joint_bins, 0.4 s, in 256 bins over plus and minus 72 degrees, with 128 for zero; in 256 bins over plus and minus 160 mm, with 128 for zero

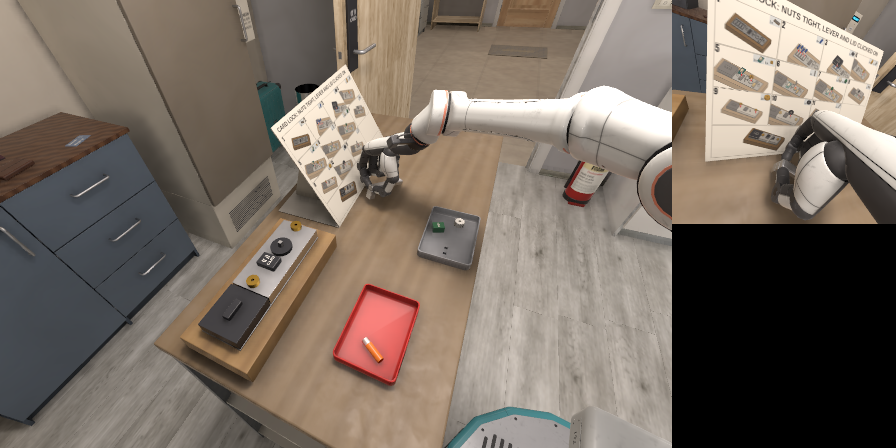R joints 36 38 71 16 45 -33, 742 -364 40, 9 22 -97, 90 -44 -1, 2, tips 24 50 155, 25 83 157, 9 64 89, -15 61 80, -32 59 72. Torso joints 385. Base. Camera 444 241 581, 41 -58 -70, -85 -53 -7

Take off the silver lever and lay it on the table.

130 132 126 133 129 119 0 128 128 128 128 128 128 128 128 128 128 128 128 128 128 128 128 128 128 128
